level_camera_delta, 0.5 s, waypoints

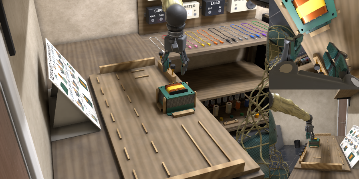R 144 582 1159, 0 100 -1, -90 0 43, 69. Camera 728, -3 51 86, 100 5 0

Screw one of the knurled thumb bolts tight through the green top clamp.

R505509599501417500467
